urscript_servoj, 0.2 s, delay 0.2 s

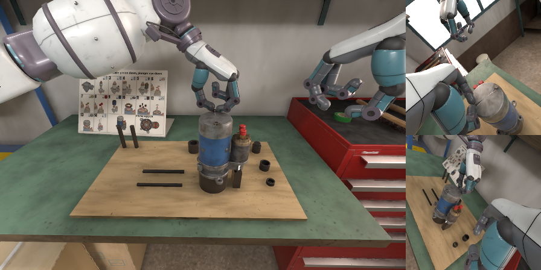R joints 2 110 61 127 106 -67 24, 569 -240 298, 0 0 -100, 85 53 0, 12, tips 24 36 134, 26 81 136, 9 54 93. L joints 132 33 -78 92 120 -77 -39, 701 -24 242, 1 0 -100, 19 98 0, 0, tips 24 -45 133, 28 -69 136, 9 -54 81. Torso joints 322. Base. Camera 257 2 435, 86 2 -52, 2 -100 0
servoj([0.0376, 1.9114, 1.0715, 2.2132, 1.8454, -1.1625, 0.4170]) # right
rq_move(230) # right
set_thumb([0.024, 0.036, 0.134]) # right
set_index([0.026, 0.081, 0.136]) # right
set_middle([0.009, 0.054, 0.093]) # right
servoj([2.3095, 0.5684, -1.3530, 1.6060, 2.1027, -1.3456, -0.6851]) # left
rq_move(255) # left
set_thumb([0.024, -0.045, 0.133]) # left
set_index([0.028, -0.069, 0.136]) # left
set_middle([0.009, -0.054, 0.081]) # left
set_torso([0.322])
set_base([0.000, 0.000, 0.0000])

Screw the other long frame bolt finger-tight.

servoj([0.0366, 1.9130, 1.0713, 2.2139, 1.8452, -1.1606, 0.4189]) # right
rq_move(229) # right
set_thumb([0.024, 0.035, 0.133]) # right
servoj([2.2658, 0.4617, -1.3019, 1.4506, 2.2154, -1.6042, -1.0743]) # left
set_thumb([0.025, -0.052, 0.130]) # left
set_index([0.029, -0.061, 0.132]) # left
set_middle([0.009, -0.055, 0.078]) # left
set_base([0.000, 0.000, 0.0003])
